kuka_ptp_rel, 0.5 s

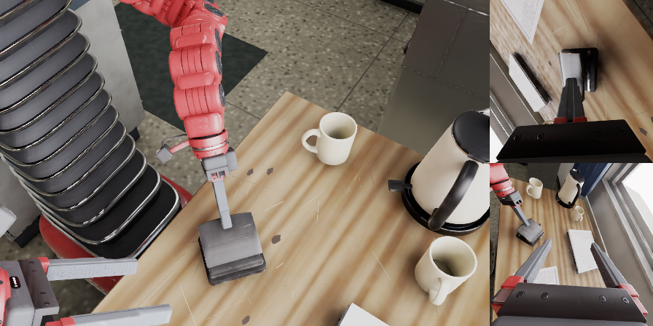R joints 85 21 -33 13 34 -38 90, 641 -305 1149, 47 68 -57, 88 -28 39, 80. L joints -36 4 27 29 50 -26 107, 575 -79 884, 47 -38 -80, -62 50 -60, 0. Torso joints 734. Camera 832 -375 1617, -34 47 -81, 82 57 -1

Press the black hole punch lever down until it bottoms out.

R: PTP_REL {A1 0.03, A2 -0.04, A3 -0.05, A4 0.05, A5 -0.10, A6 -0.05, A7 0.04}
L: PTP_REL {A1 1.53, A2 0.74, A3 0.59, A4 0.74, A5 2.38, A6 -1.08, A7 1.31}
L: GRIP(0.3)
